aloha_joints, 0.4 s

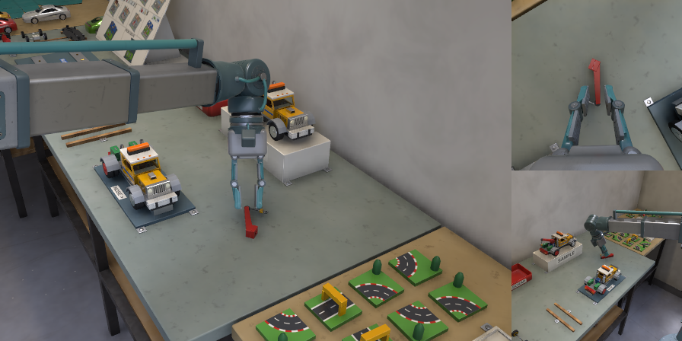R joints 59 78 146 146 -20 -97 132, 327 -611 41, -45 9 -89, 18 98 1, 26. Torso joints 708. Base. Camera -474 -401 620, 82 -23 -53, -26 -96 1
[1.032, 1.364, 0.146, 0.146, -0.346, -1.686, 2.301, 0.27, 0.708, 0.000, 0.000, 0.000]

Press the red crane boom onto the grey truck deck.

[1.031, 1.339, 0.147, 0.147, -0.347, -1.660, 2.302, 0.00, 0.708, 0.000, 0.000, 0.000]
